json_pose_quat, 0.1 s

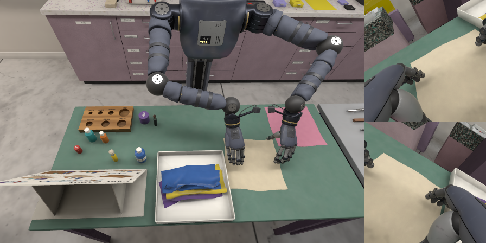R 577 97 47, 2 19 -98, 100 -1 2, 96, tips 16 -12 123, 21 106 124, 4 106 125, -13 107 121, -28 103 103. L 577 262 48, 1 -19 -98, -100 1 -1, 96, tips 15 12 123, 21 -106 124, 4 -106 126, -13 -107 121, -28 -105 102. Base. Camera 978 -198 826, -59 6 -80, 6 100 3
{"right": {"position": [0.577, 0.097, 0.047], "rotation": [0.061, -0.706, -0.702, -0.075], "gripper": 0.096, "thumb": [0.016, -0.012, 0.123], "index": [0.021, 0.106, 0.124], "middle": [0.004, 0.106, 0.125], "ring": [-0.013, 0.107, 0.121], "little": [-0.028, 0.103, 0.103]}, "left": {"position": [0.577, 0.262, 0.048], "rotation": [0.063, 0.698, -0.709, 0.071], "gripper": 0.096, "thumb": [0.015, 0.012, 0.123], "index": [0.021, -0.106, 0.124], "middle": [0.004, -0.106, 0.126], "ring": [-0.013, -0.107, 0.121], "little": [-0.028, -0.105, 0.102]}, "base": [0.000, 0.000, 0.000]}

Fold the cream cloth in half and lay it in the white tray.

{"right": {"position": [0.600, 0.097, 0.046], "rotation": [0.059, -0.707, -0.700, -0.077], "index": [0.022, 0.106, 0.124], "middle": [0.004, 0.106, 0.126], "little": [-0.028, 0.104, 0.102]}, "left": {"position": [0.600, 0.262, 0.047], "rotation": [0.059, 0.700, -0.707, 0.080], "index": [0.022, -0.106, 0.124], "middle": [0.004, -0.106, 0.125]}}
